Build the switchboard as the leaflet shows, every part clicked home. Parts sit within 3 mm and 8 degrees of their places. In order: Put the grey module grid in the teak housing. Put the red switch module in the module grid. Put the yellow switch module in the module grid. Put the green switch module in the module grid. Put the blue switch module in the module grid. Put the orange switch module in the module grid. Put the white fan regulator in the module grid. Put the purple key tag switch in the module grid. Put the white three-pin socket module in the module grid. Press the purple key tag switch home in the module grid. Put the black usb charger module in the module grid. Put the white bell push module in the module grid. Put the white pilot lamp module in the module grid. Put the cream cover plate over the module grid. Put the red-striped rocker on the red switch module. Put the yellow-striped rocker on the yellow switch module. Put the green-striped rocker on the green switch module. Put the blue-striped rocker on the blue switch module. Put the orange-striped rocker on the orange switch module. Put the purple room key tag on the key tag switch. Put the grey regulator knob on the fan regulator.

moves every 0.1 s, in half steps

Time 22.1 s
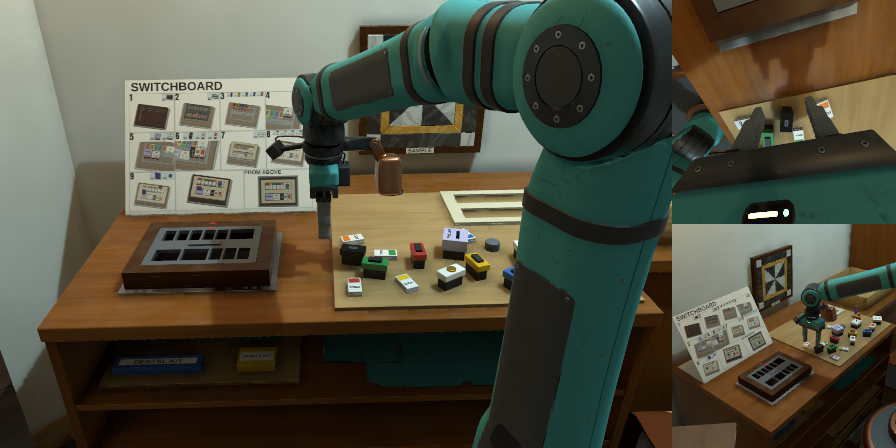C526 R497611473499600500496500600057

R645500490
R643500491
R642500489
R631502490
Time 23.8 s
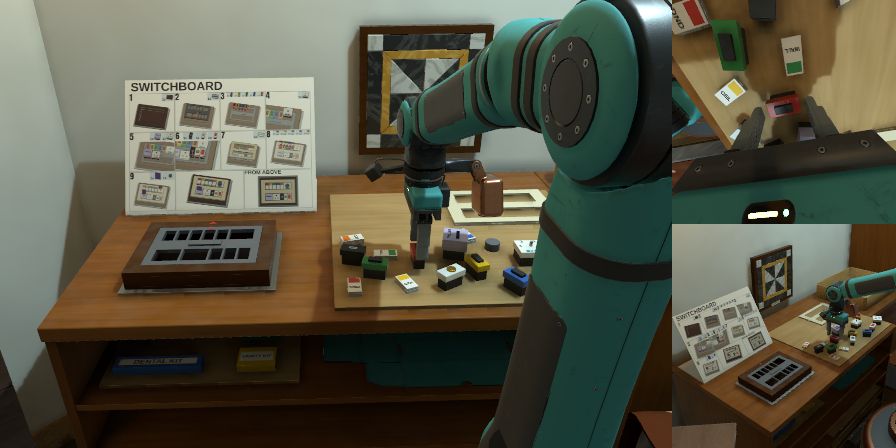C526 R537621471500600500496500600057

hold
hold
R502498499500500500460
R502498499500500500460
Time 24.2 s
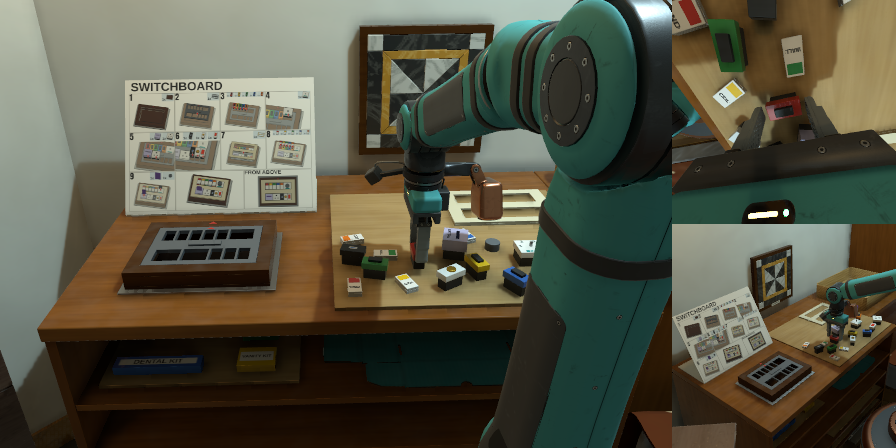C526 R537622471500600500496500600046

R502498499500500500460
R499498498500500500490
R499498498502500499490
R499498498500500500490
hold
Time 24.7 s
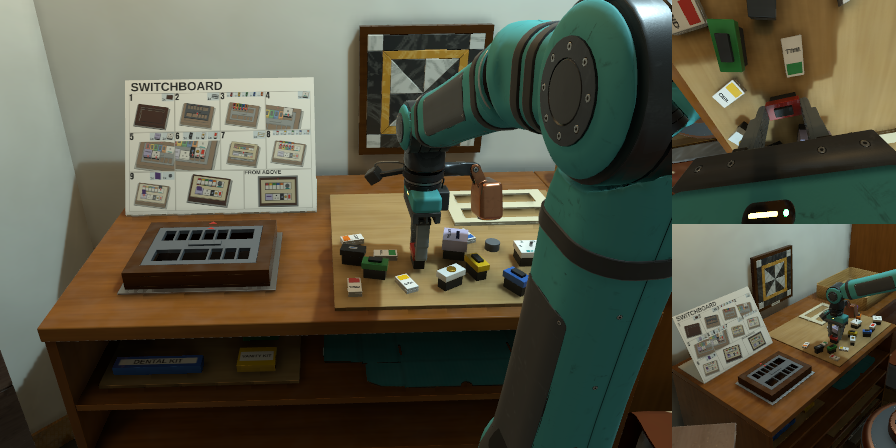C526 R537622471500600500496500600044

hold
hold
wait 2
R497470499
R487444500
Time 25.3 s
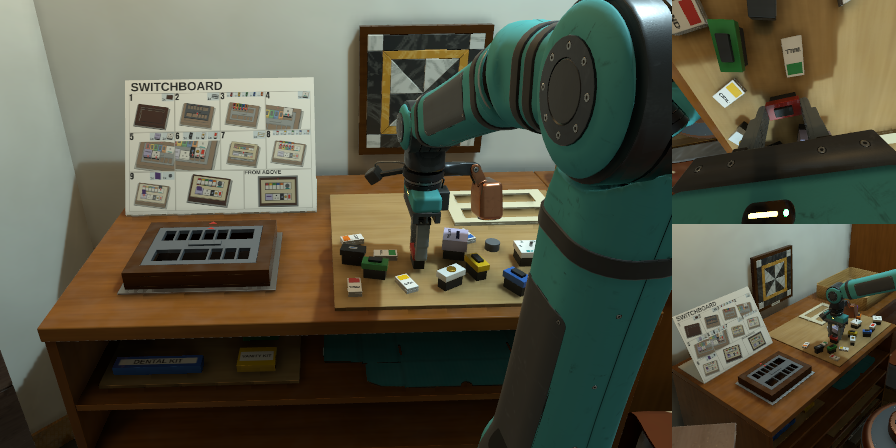C526 R536622471500600499496501600044

R452424503
R415426507
R382442514
R367458515
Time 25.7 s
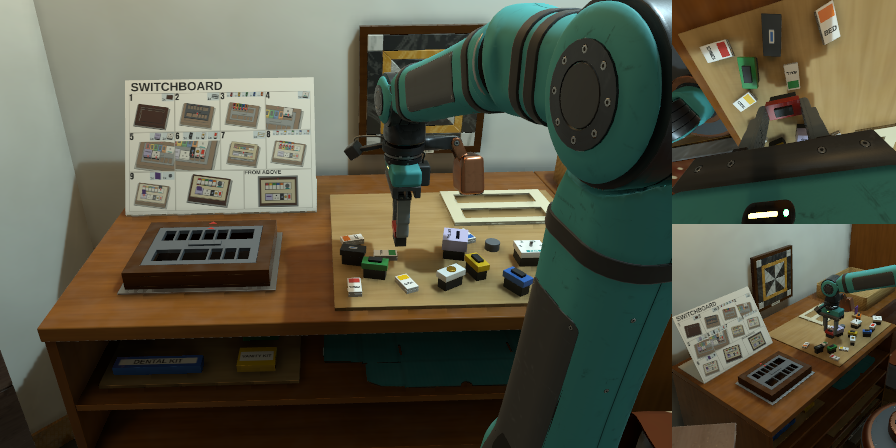C526 R525610472501600500496500600044

R359472517
R356482515
R356490515
R356494515
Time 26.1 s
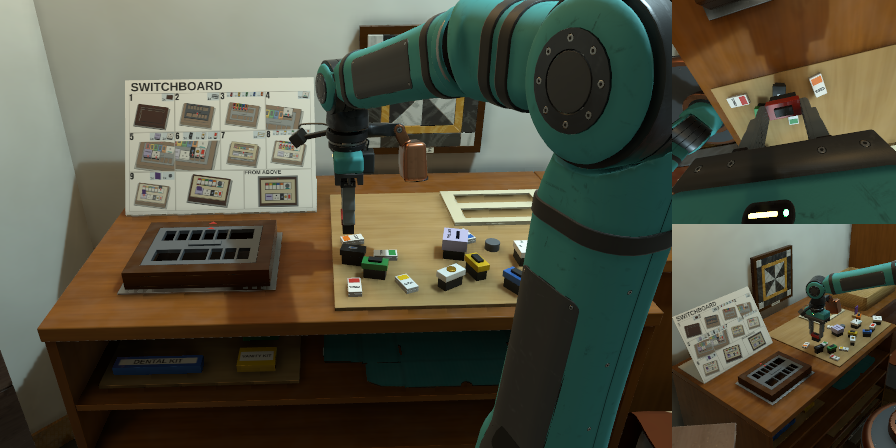C526 R502606475501600500496500600044

R356496517
R356498517
R356498517
R356498517
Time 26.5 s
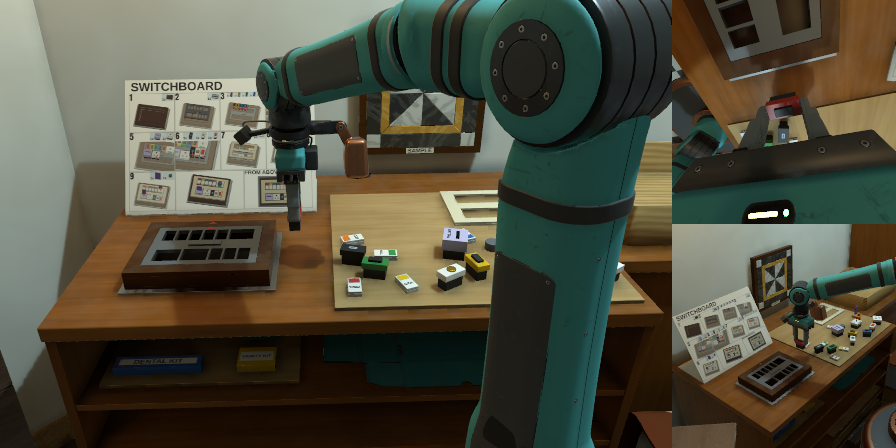C526 R478606478501600500496500600044

R356500517501500502500
R356500517
R356500515
R356498515
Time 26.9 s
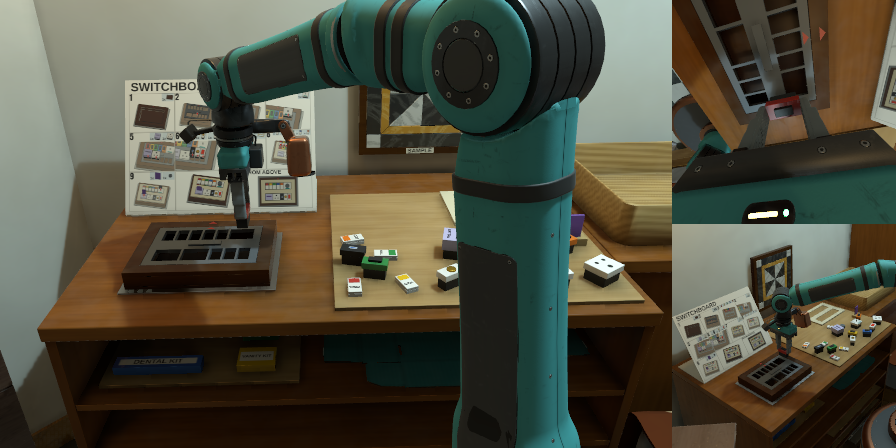C526 R454606481501600500497500600044

R356498517
R361502516
R372508515
R390514512
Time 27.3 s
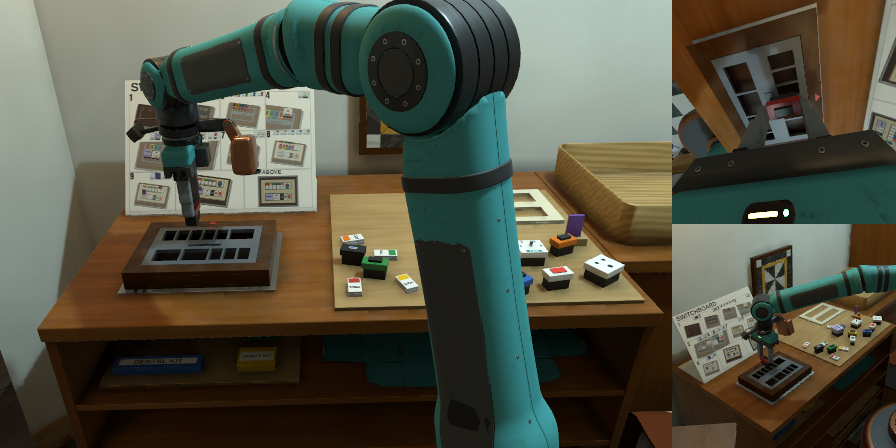C526 R430606483501600500496500600044

R424520507
R456522503
R482516501
hold
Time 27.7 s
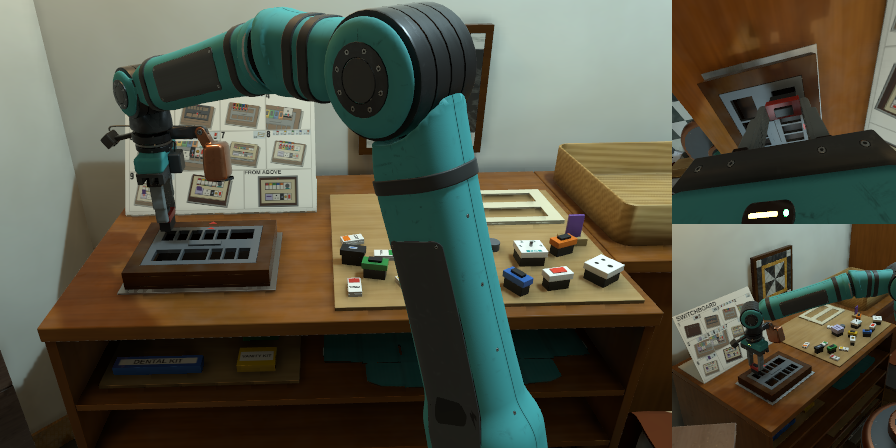C526 R420610484500600500496500600044

hold
hold
hold
R504504498
R504508498
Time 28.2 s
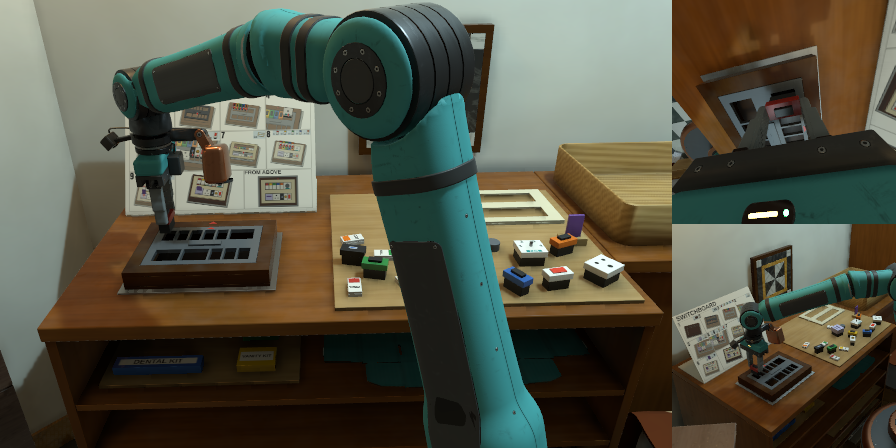C526 R420611484500600500496500600044

R504514498
R501514497
R501514497
R501514497
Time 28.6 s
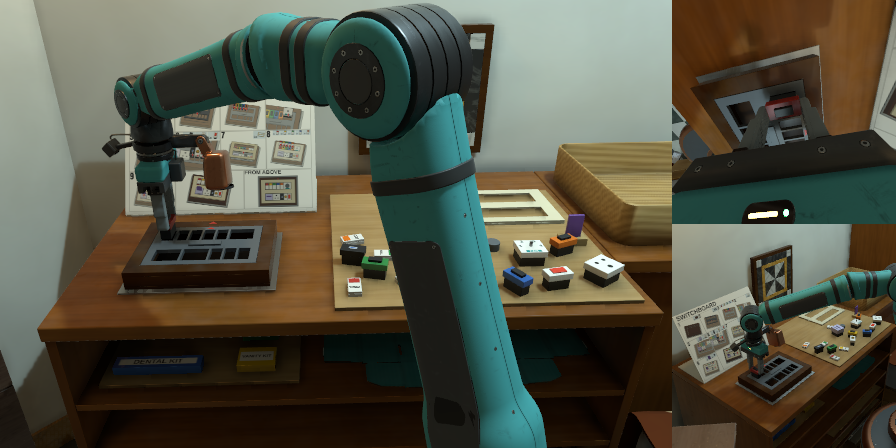C526 R420614484500600500496500600044

R502516499
R502520499
R502522499
R501522497
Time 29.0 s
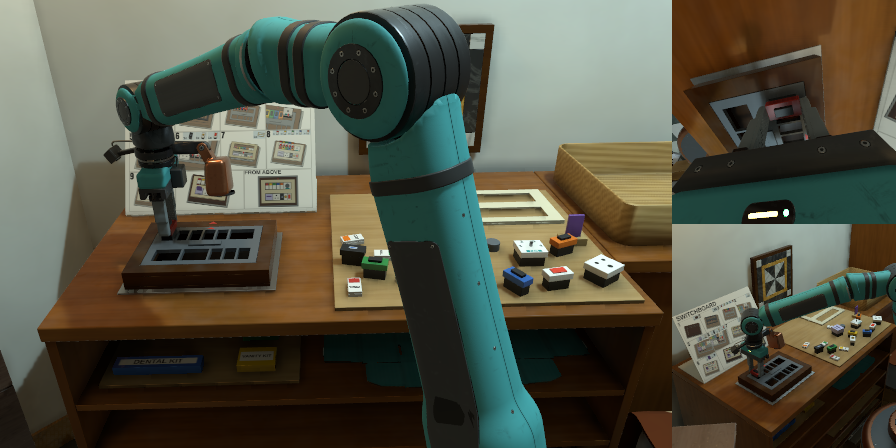C526 R420617485500600500496500600044

R501524497
R501524497
hold
hold
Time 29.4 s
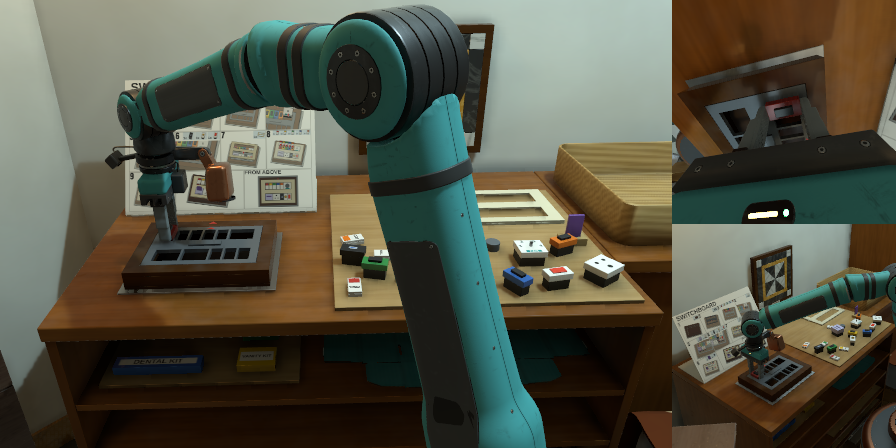C526 R420619484500600500496500600044

R501506497
R501502497
R501500497
hold
hold
R501496497
R501494497
R501492497
hold
hold
R501492497500500500510
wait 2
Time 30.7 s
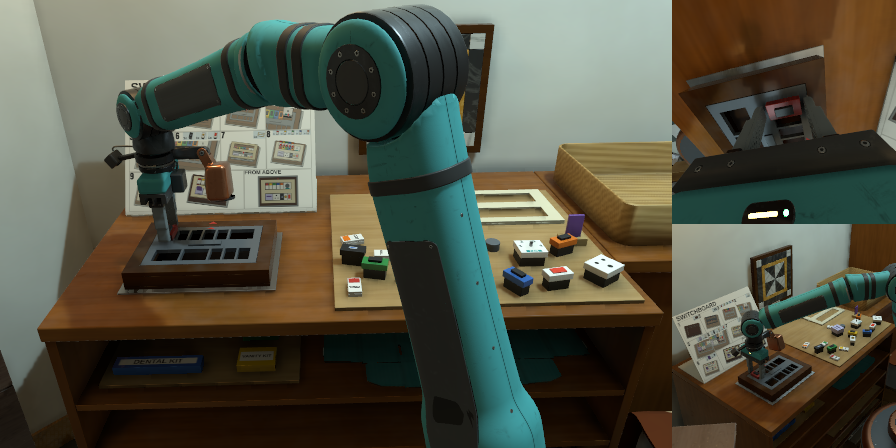C526 R420619484500600500496500600054

hold
hold
R502498499
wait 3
R511476496
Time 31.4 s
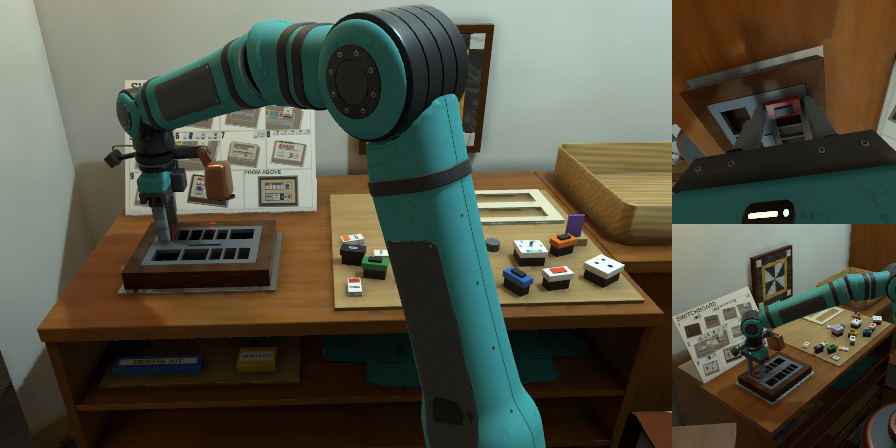C526 R420619484501600500496500600054

R528456494
R566450487501498502500
R601460481501496502503
R628478476
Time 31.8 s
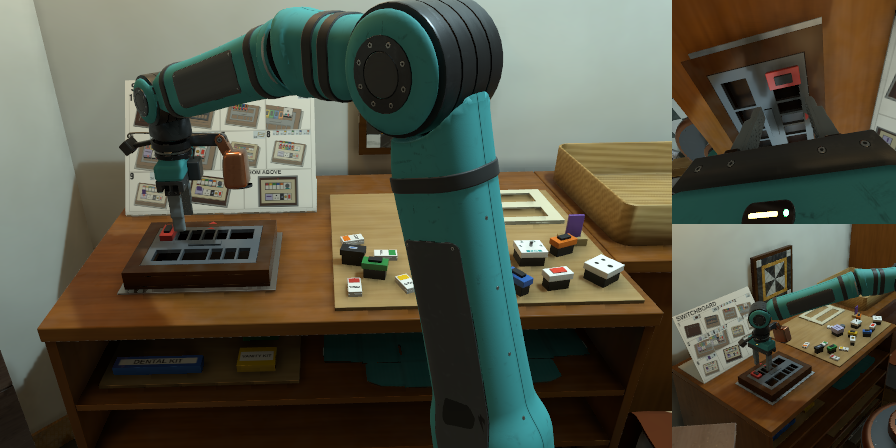C526 R431612483500600500495500600057

R639488475500494500500
R639494475499494498500
R639496475499492498500
R639498475499492498500
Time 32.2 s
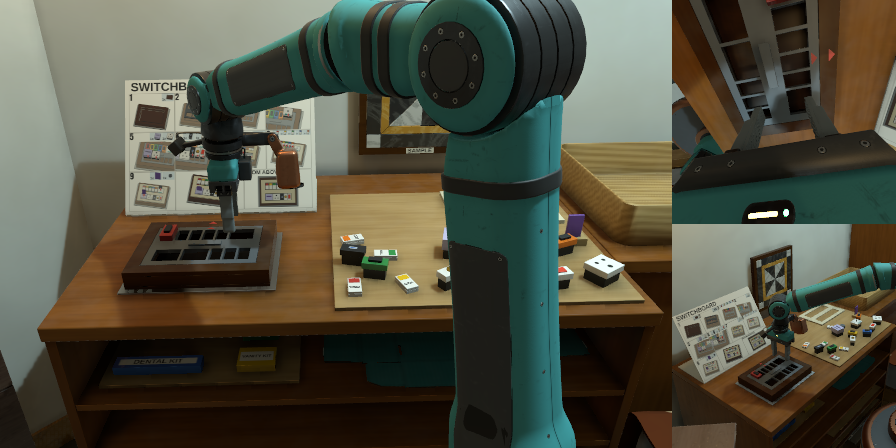C526 R454611479499600500491500600057

R639498475502490499500
R639498475502490499500
R639496475502488499500
R639496475499488498500
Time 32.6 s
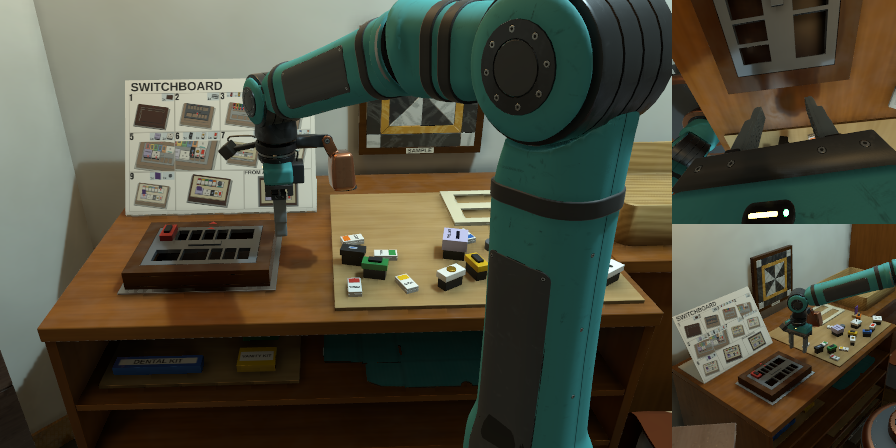C526 R477611475499600500485500599057

R639498475499488498500
R639498475501488497500
R641498474501488497500
R641496474501486497500
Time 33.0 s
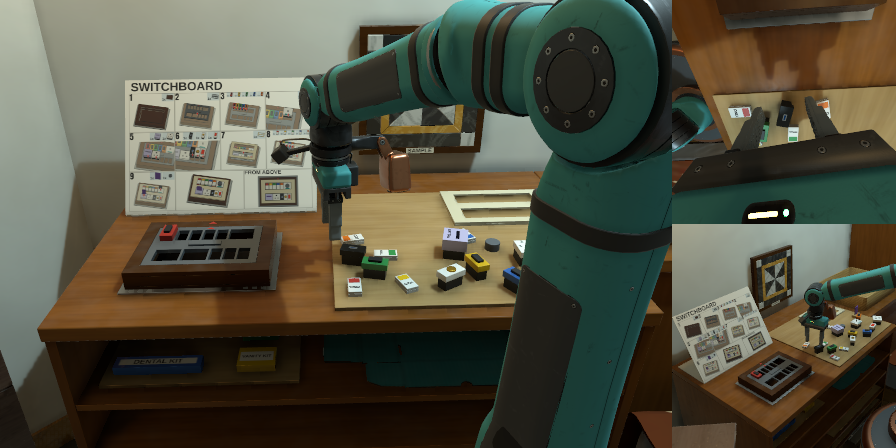C526 R500611471499600500478500598057

R640498476499488498500
R640498476499488498500
R640498476501490497500
R639496475502490499500
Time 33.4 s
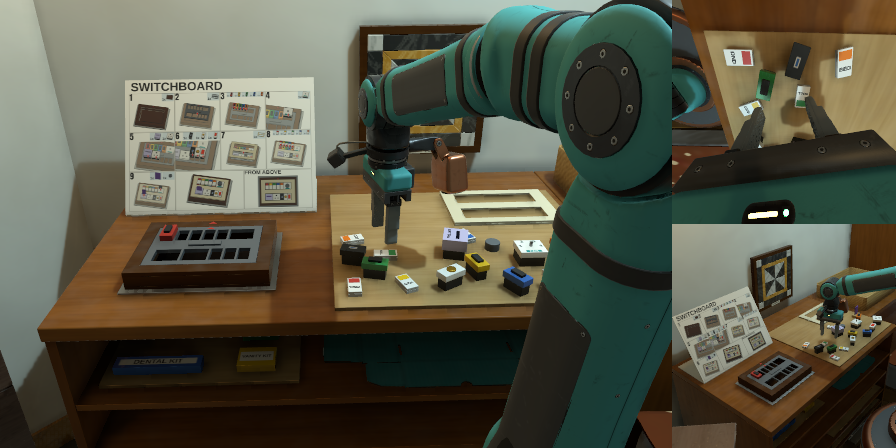C526 R523611467499600500471500596057

R639498475502492499500
R639498475501494497500
R638500477501494497500
R629504478
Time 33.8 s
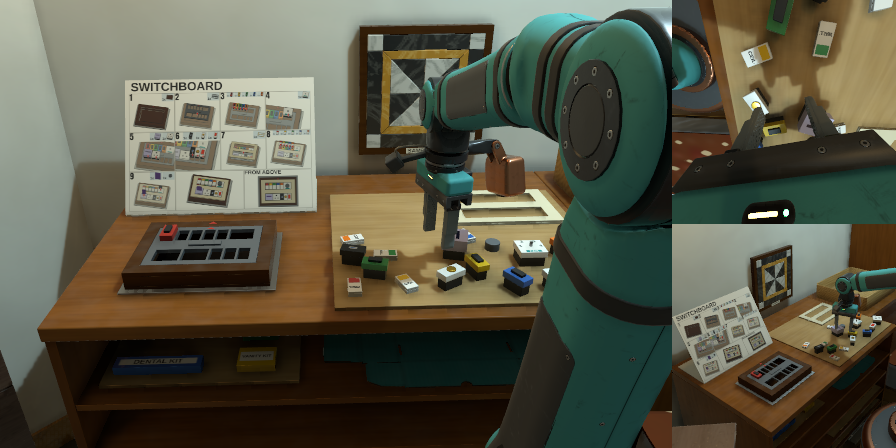C526 R546611463499600500467499595057

R615508481501496497500
R587516484
R559520491
R531516494
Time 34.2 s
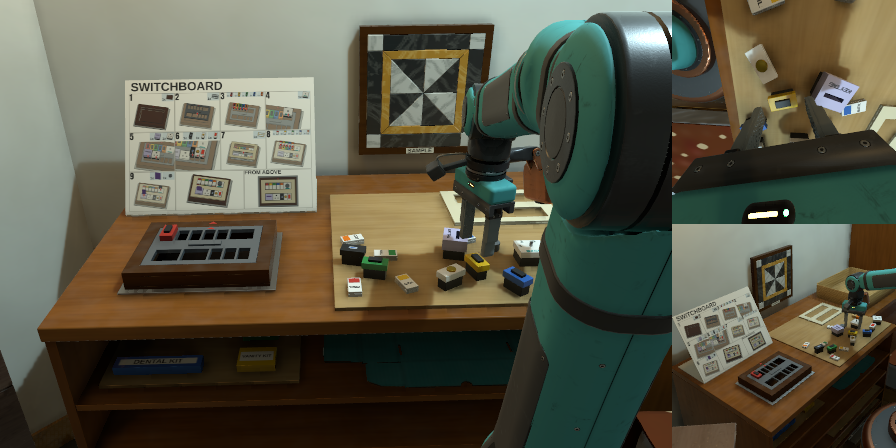C526 R560614461499600500466499594057

R512508498499498498500
hold
hold
hold
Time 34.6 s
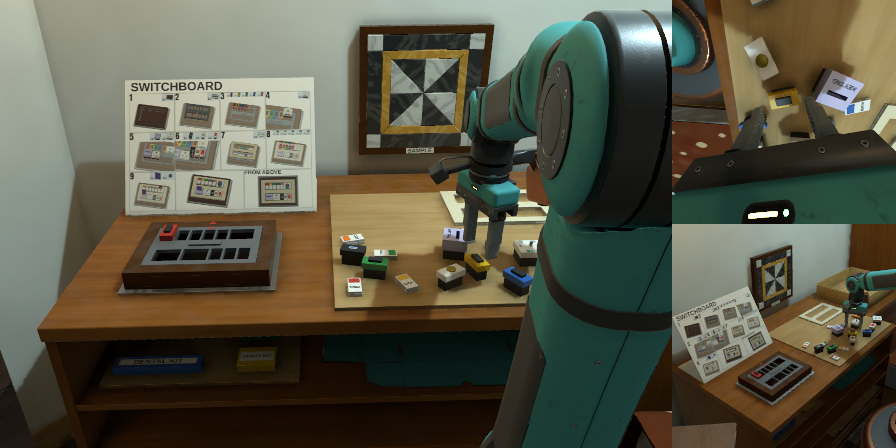C526 R561615461500600500465500594057

R499514498500502500500
R499530498500504500500
R498540496
R499536498502504499500
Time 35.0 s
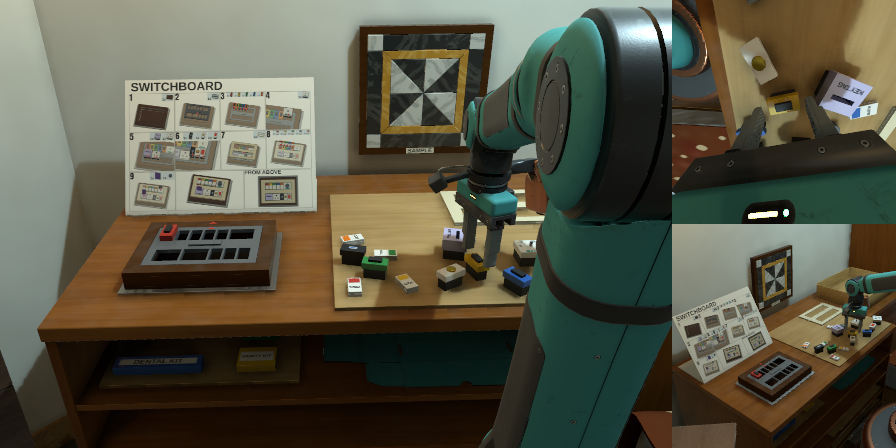C526 R561620461500600500467500594057

R499522498
hold
R499500498500500500500
R499498498500500500460
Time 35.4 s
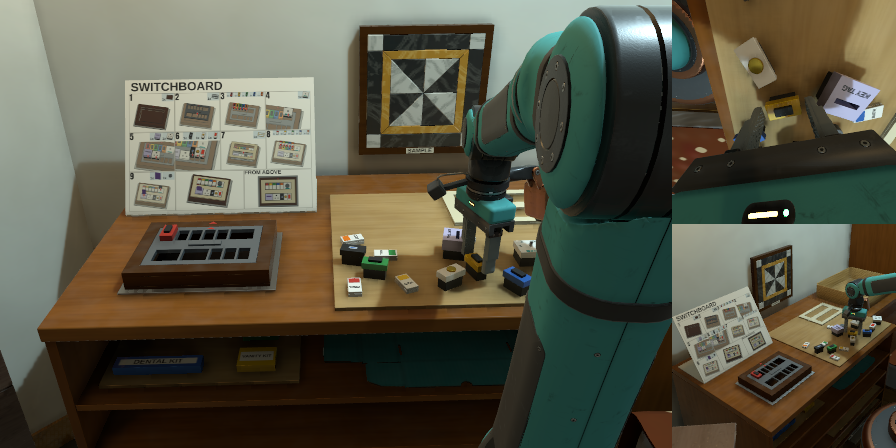C526 R561622461500600500468500595057

R499498498500500500460
R501498497500500500460
R501498497500500500490
R501498497500500500490
R499498498500500500490
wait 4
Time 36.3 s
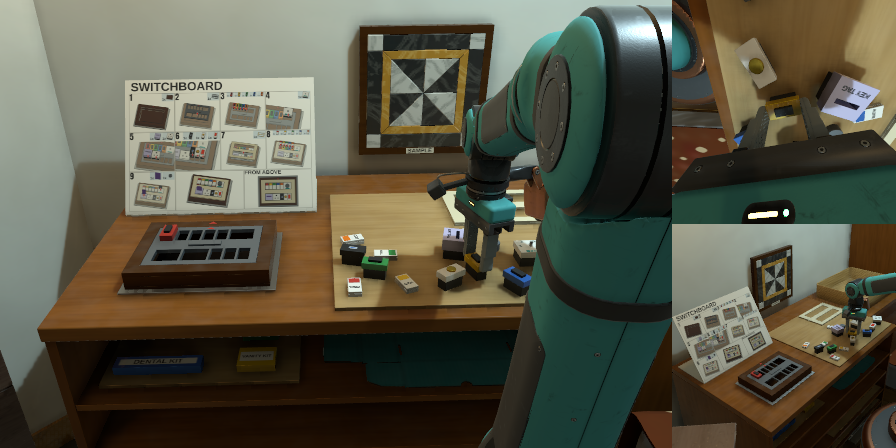C526 R561622461500600500468500595044

R499470498
R495442498
R470416503
R437414509500502500500
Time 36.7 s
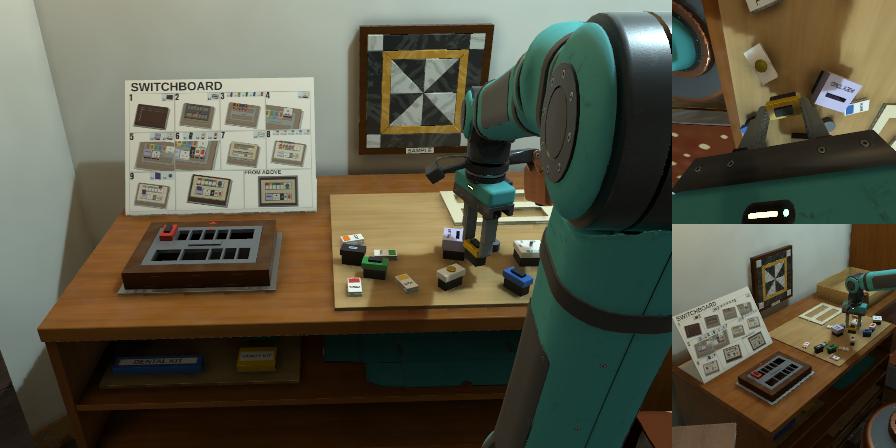C526 R559613461500600500468500595044

R400432518500504500500
R377452521500506500500
R363472524499506503500
R359486525499506503500
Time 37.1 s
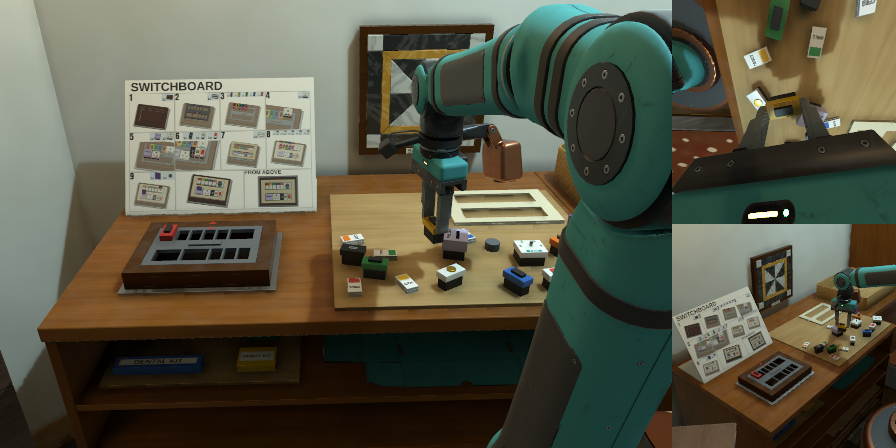C526 R539605465501600500471500596044

R357492525499508503500
R358498523501508502500
R356498524501510502500
R356500524499510503500
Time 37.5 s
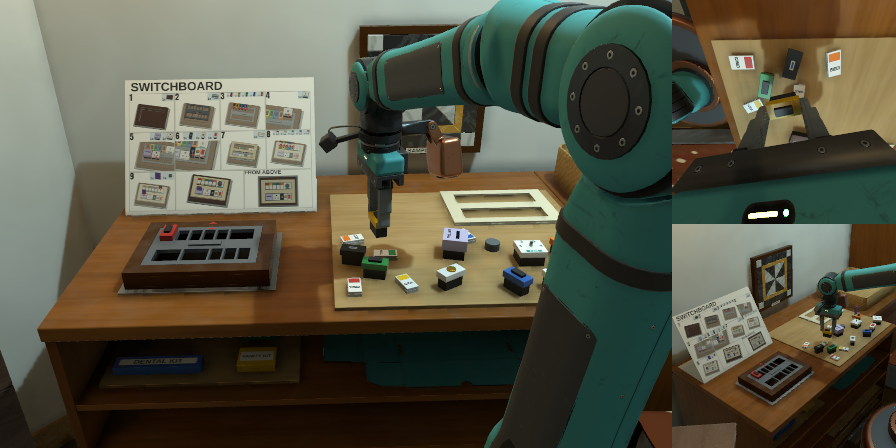C526 R515604469501600500476500597044

R356498524499512503500
R356500524499512503500
R358500523501514502500
R358500523501514502500
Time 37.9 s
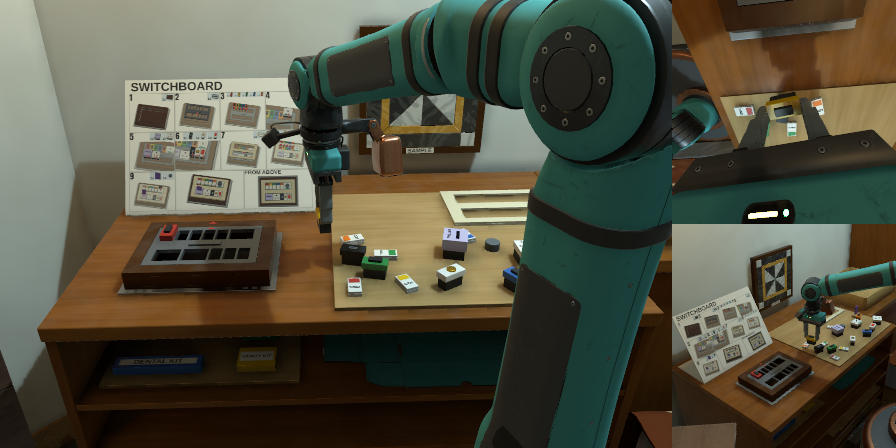C526 R491604473501600500483500599044

R358498523499512503500
R357498525499512503500
R357500525499510503500
R357500525501510502500
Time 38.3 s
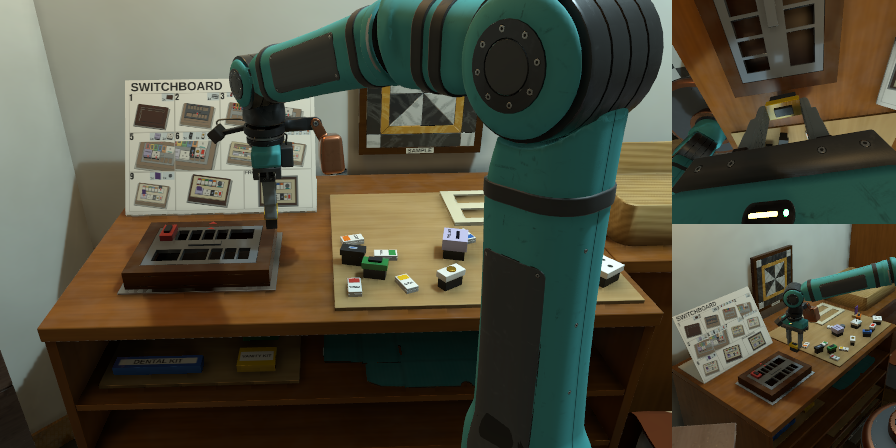C526 R467604477501600500490500599044

R358500523501508502500
R359498525501508502500
R359500525499506503500
R360504524499506503500
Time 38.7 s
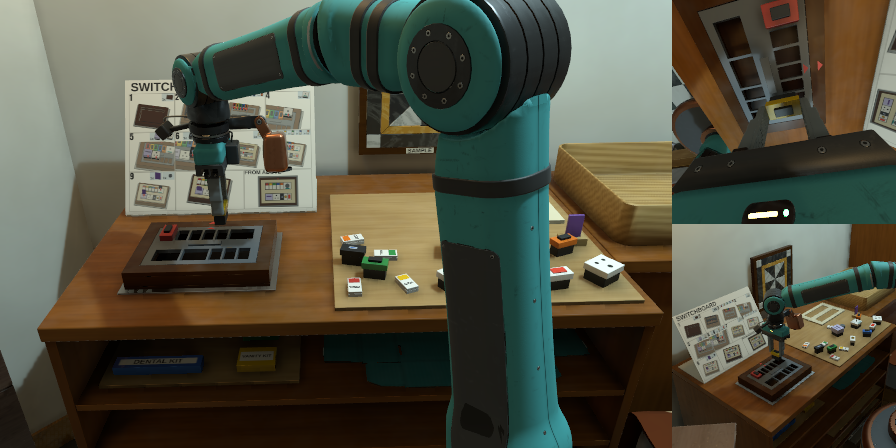C526 R443604482501600500494500600044

R375512520
R396520518501504502500
R433526511
R464528506
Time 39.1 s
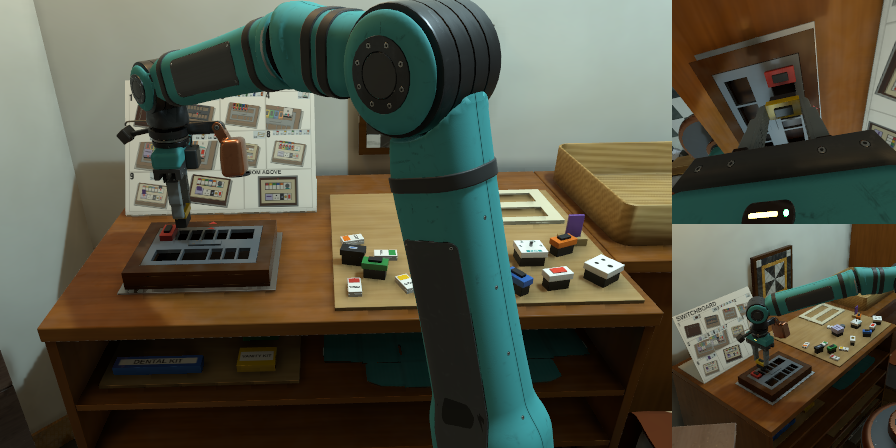C526 R427608484500600500496500600044

R488520500
R499510498
hold
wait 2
R502502499
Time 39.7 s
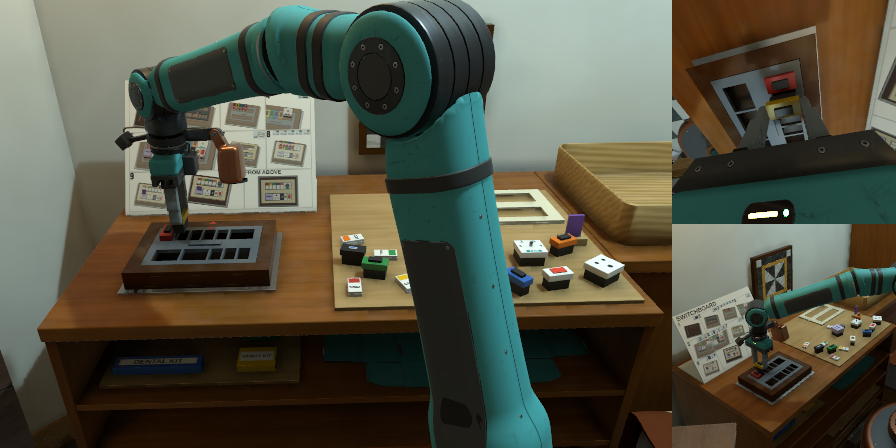C526 R426610485500600500496500600044

R502508499
R502514499
R500514500
R501514497
